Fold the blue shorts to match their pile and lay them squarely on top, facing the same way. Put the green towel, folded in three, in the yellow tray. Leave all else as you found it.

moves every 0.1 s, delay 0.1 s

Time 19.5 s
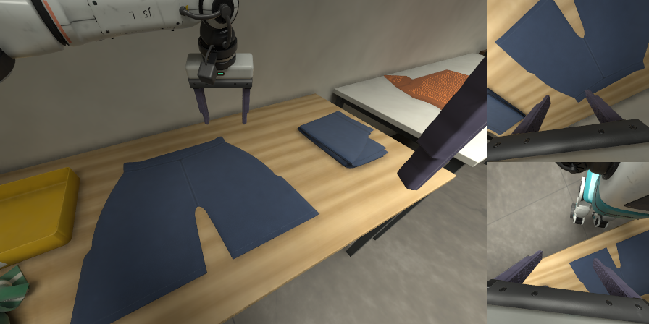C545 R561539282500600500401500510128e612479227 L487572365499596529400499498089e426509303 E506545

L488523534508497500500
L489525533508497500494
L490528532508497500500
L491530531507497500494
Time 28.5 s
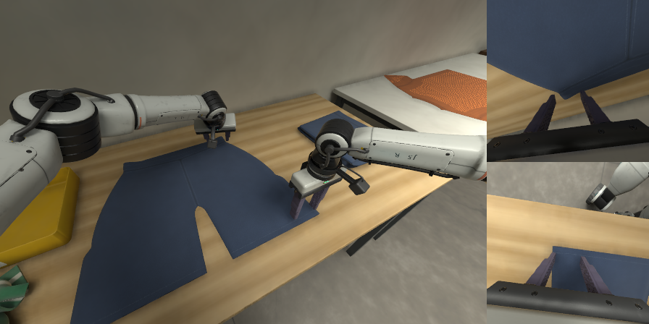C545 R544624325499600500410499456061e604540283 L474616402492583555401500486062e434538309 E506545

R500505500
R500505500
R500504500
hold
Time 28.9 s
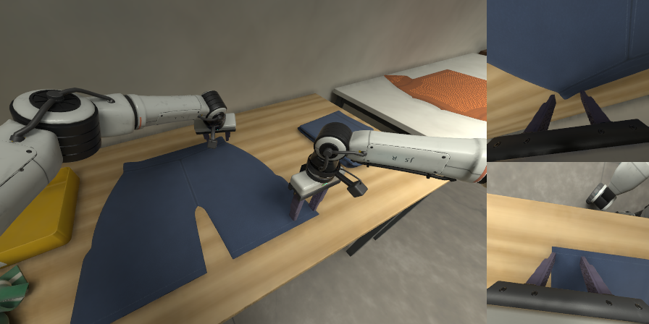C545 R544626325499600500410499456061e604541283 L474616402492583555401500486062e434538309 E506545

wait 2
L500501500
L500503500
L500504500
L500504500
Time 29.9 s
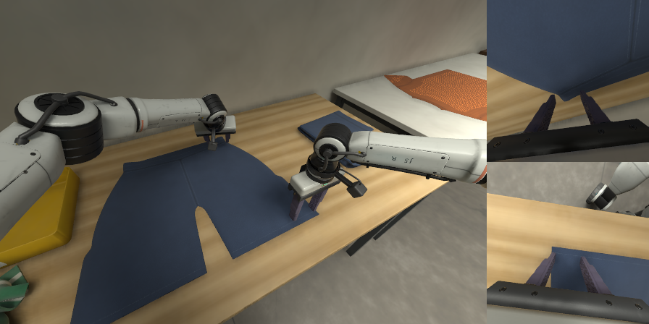C545 R544626325499600500410499456061e604541283 L474619402492583555401500486062e435540309 E506545

L500504500
L500505500
L500505500
L500504500
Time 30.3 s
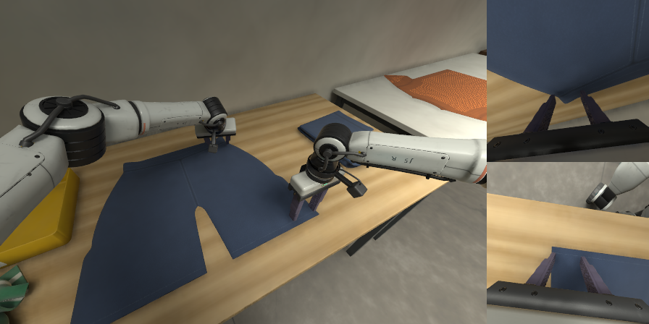C545 R544626325499600500410499456061e604541283 L475621402492583555401500486062e435541309 E506545

L500504500500499500500
L499504500
L499504500
L500504500
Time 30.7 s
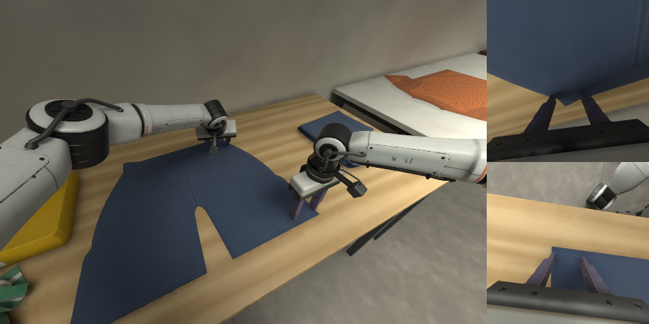C545 R544626325499600500410499456061e604541283 L474623402492583555401500485062e436542309 E506545

L501505500
L501505500
L500503500
hold
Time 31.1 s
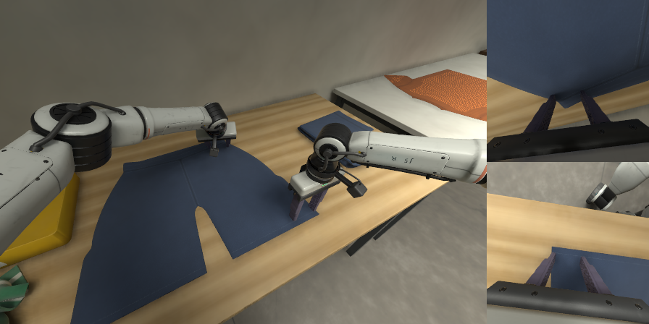C545 R544626325499600500410499456061e604541283 L474625402492583555401500485062e437543309 E506545

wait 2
R500501500
R500502500
R501503500
R501503500
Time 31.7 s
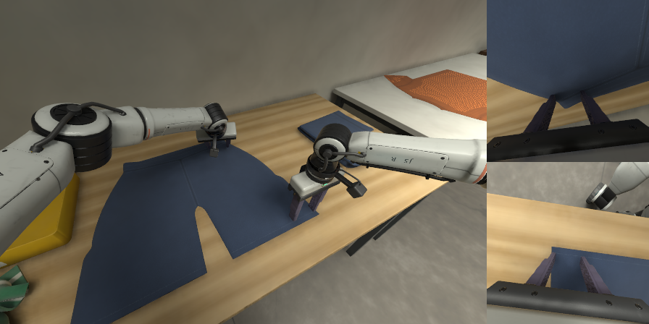C545 R544627325499600500410499456061e604542283 L474625402492583555401500485062e437543309 E506545

R501504500
R501505500
R500500500
hold
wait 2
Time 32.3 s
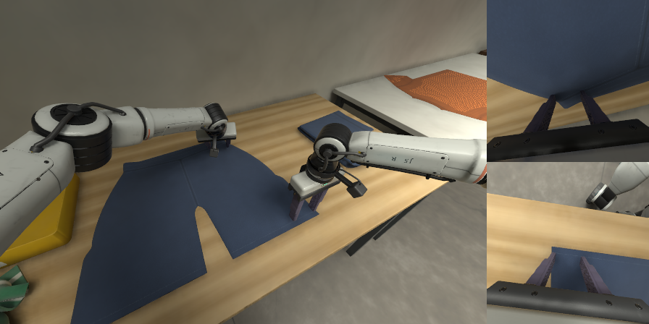C545 R544626325499600500410499456061e604542283 L474625402492583555401500485062e437543309 E506545

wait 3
L500501500
R501501500 L500502500
L500503500
L500504500
L500505500
L500506500
L500501501500500500500
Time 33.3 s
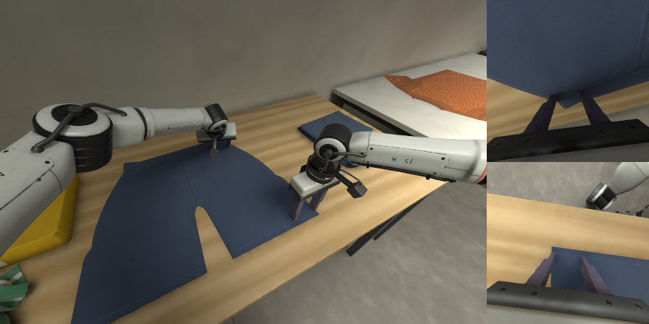C545 R544626325499600500410499456061e604542283 L474625402492583556401500485062e437544309 E506545

L500501500
R500500500
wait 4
R500502501
L500502501
R500503500 L500503501
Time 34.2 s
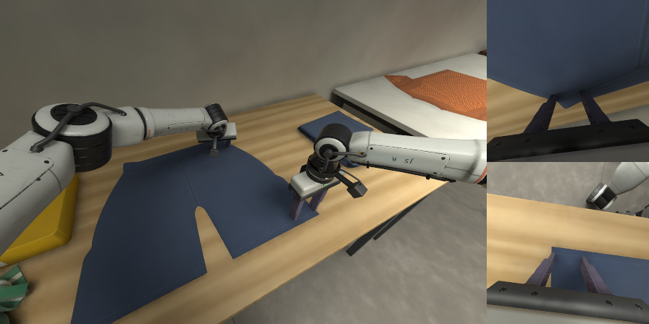C545 R544626325499600500410499456061e604542283 L474625402492583556401500485062e437543309 E506545

L500503501
hold
R500503500500500500490 L500504502499500500490
R500504500500500500490 L500504502499500500490
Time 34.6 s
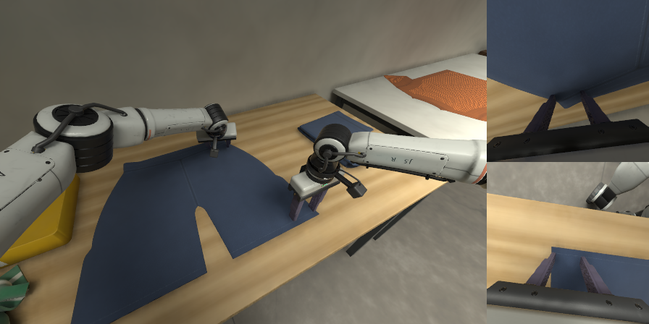C545 R544627325499600500410499456061e604542283 L474625403492583556401500485062e437544309 E506545

R500504500500500500490 L500504501500500500490
hold
R501504500499500500503
L499505501
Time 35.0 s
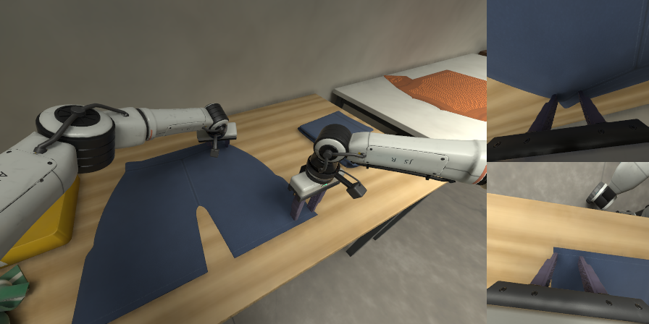C545 R544627325499600500410499456052e604542283 L475625403492583556401500485053e438544309 E506545

R501503500500500500495 L499505501499500499494
L499505501
R501504500 L499506501500500500500
hold
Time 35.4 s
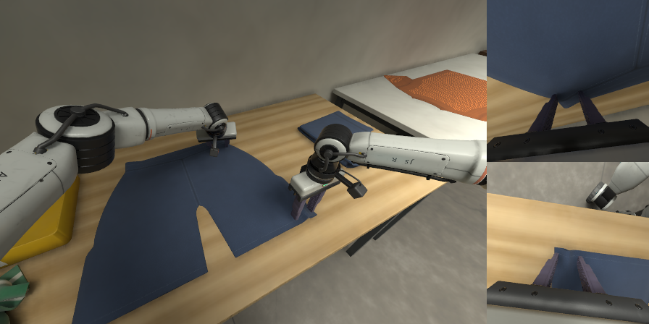C545 R544627326499600501410499456047e604542283 L474625403492583555401500486049e438544309 E506545

R501504500499500499491 L500506501500500500491
hold
R500504500500500500494 L499506500499500499494
hold
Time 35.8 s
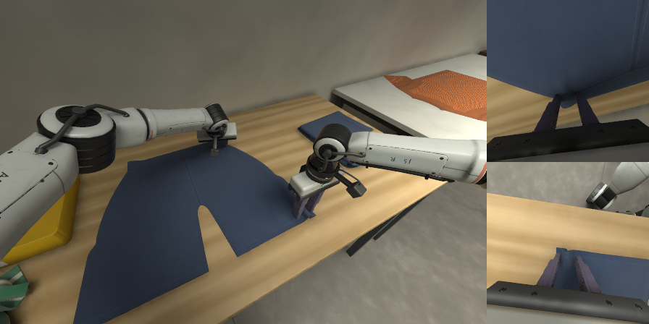C545 R544627326499600500410499456039e604542283 L475625403492582556401500486039e438544309 E506545

R501504500499500500492 L499506501499500500491
hold
R501504499500500499492 L499506500499500500494
hold
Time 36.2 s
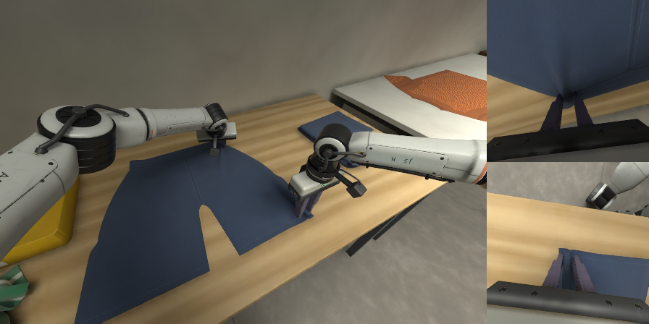C545 R544627326499600500410499456019e604542283 L475625403492583556401500486020e438544309 E506545

R502505500499500500493 L499506500500500500490
R502505500499500500500 L499506500500500500490
R502504499499500499493 L499506501499499500496
R502504499500500499493
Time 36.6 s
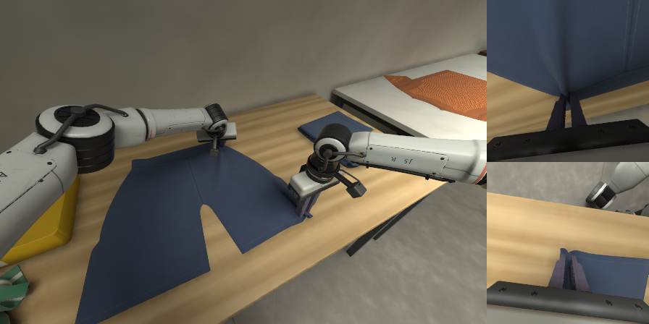C545 R544626326499600501410499456011e604542283 L475625403492583556401500486008e438544309 E506545

R502505499500500499494
R502505499499500500495
R502505499499500500495
R502504499499500499495
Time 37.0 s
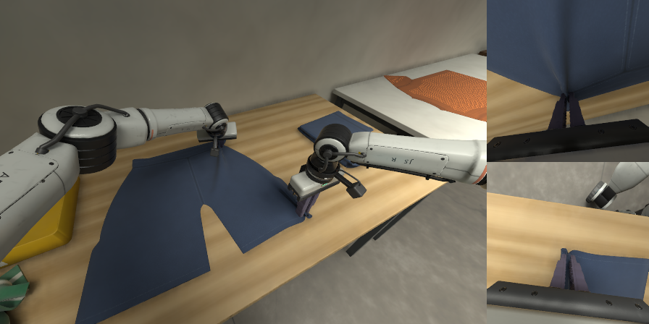C545 R544626326498600501410499456010e604542283 L475625403492583555401500486008e438544309 E506545

R502504499499499499495
hold
R502505499
hold
hold
L499506500
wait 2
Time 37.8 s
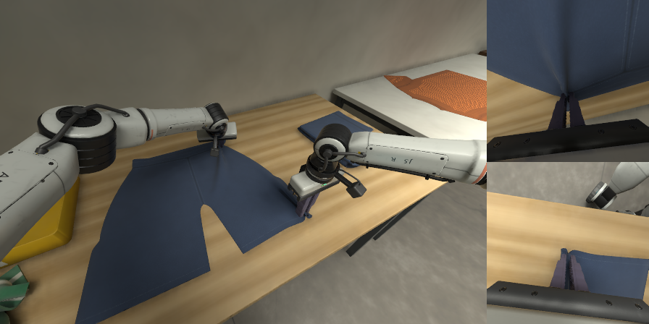C545 R544626326498600501410499456010e604542283 L475625403492583556401500486008e438544309 E506545

hold
R502504499
L498506501
R502505499
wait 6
R502504499
hold
R502505499
hold
L498507501500500500500
hold
L498506501
hold
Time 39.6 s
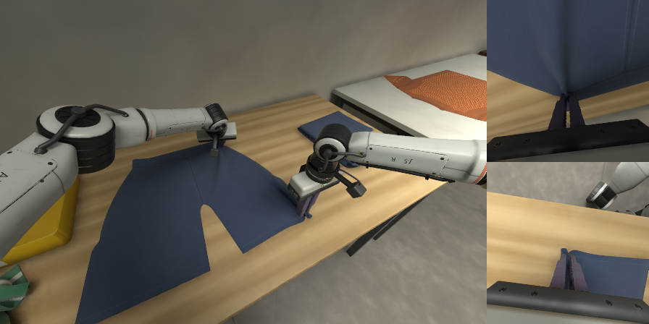C545 R544626326498600501410499456010e604542283 L475625403492583556401500486008e438544309 E506545

hold
hold
hold
hold
R502504499
hold
R502505499
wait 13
R502504499
hold
R502505499
hold
hold
hold
R500499498 L497502500
R498493497 L496498499
R493484496 L494492499
R489478495 L493486498
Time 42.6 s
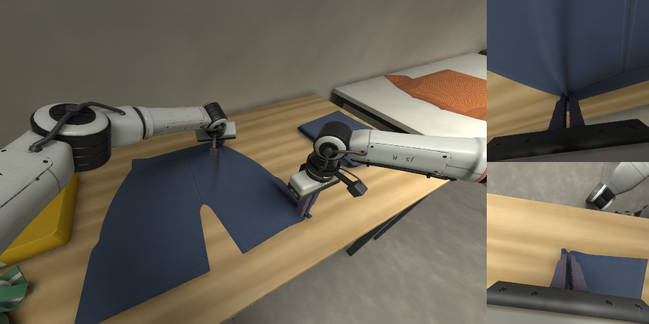C545 R543624324499600500410499456009e604541283 L474624402492583555401500486007e436543309 E506545

R487476495 L493484497
R487477495 L493486497
R486478494 L493487497
R484479494 L493488497500499499500
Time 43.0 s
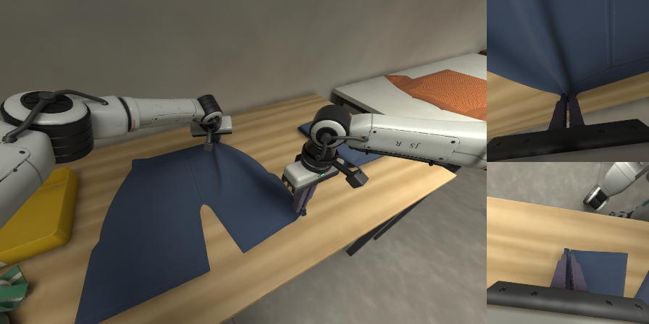C545 R537614322499600500410499456009e602537284 L471618401492583555401500486006e431539309 E506545

R484480493 L492488497501499498500
R482480492 L492489496
R482480492 L491489496501499499500
R481481492 L490490496501499499500
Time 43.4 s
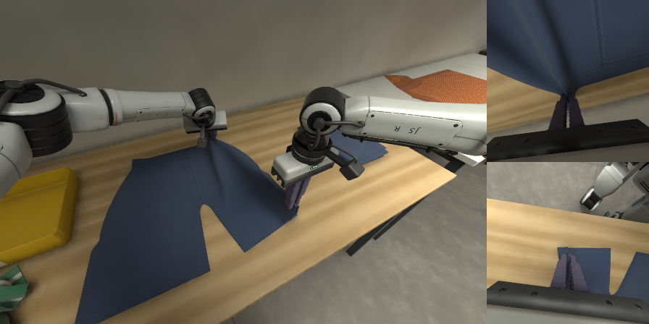C545 R530605319499600500410499456009e599533286 L468612400493582556401502485006e425535308 E506545

R481482492 L490490496501499499500
R480482492 L490490495501499499500
R480483492 L490492495501499498500
R480485491 L490492496
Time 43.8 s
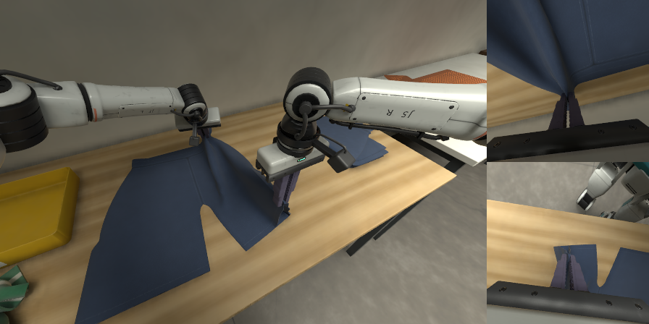C545 R521596316499600500410499456009e593528289 L463608397494581558402504483006e419531306 E506545

R479486491 L490493496501500499500
R479487490 L490494495501499499500
R479487490 L489495495500499498500
R479488491499501501500e483490504 L489495495500499498500
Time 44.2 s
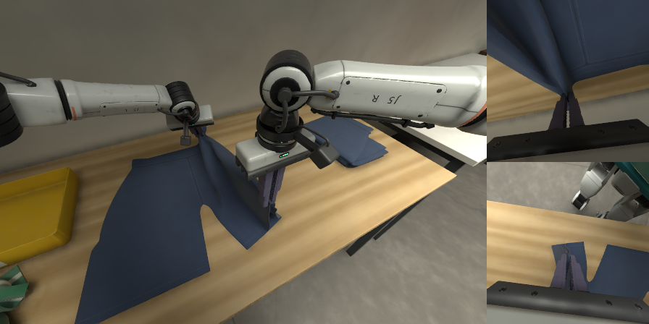C545 R512590311499600500410499456009e586525292 L459605395495581559402507482006e413529304 E506545

R478489490 L489495495501499498500
R477490489 L489496495
R476490489 L489496496501499499500
R476490489499500501500 L488496496501499498500
